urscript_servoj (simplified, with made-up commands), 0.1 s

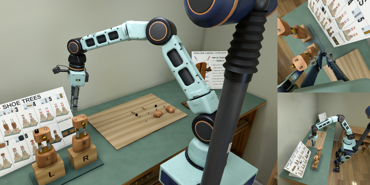R joints -8 37 26 78 -10 62 -43, 560 278 264, 4 16 -99, 97 -25 0, 14. Torso joints 437. Base. Camera -309 594 811, 69 -55 -47, -61 -79 3
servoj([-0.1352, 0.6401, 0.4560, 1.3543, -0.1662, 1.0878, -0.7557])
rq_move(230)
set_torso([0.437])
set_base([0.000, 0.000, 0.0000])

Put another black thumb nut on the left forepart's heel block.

servoj([-0.2140, 0.6317, 0.4961, 1.2937, -0.1742, 1.1727, -0.7712])
rq_move(255)
set_base([0.000, 0.000, 0.0001])
